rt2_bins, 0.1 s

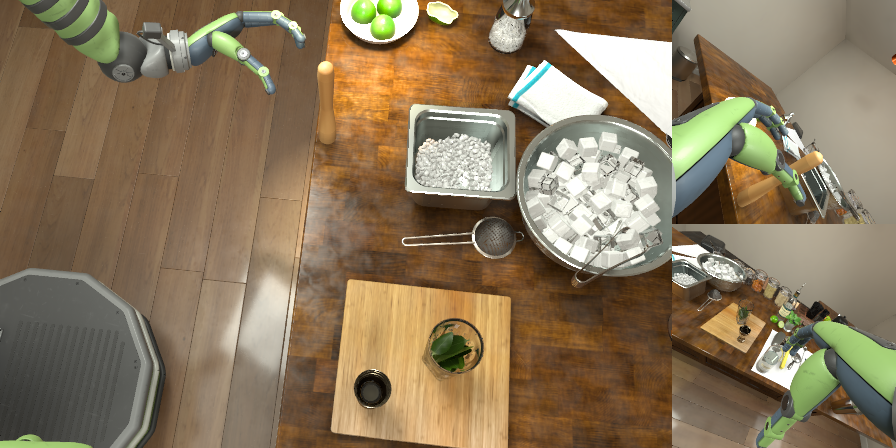R 590 -168 1339, 0 0 -100, 100 0 0, 118, tips 15 -28 141, 23 110 144, 6 110 144. L 682 449 1143, 93 -34 -12, -35 -94 0, 85, tips 15 9 143, 23 -90 144, 6 -91 144. Camera 829 -152 2035, -4 35 -93, 99 10 0

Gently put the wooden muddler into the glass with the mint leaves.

0 128 128 128 128 128 128 0 128 128 128 128 128 128 128 128 128 128 128 128 128 128 128 72 128 128 128 128 128 128 128 128 128
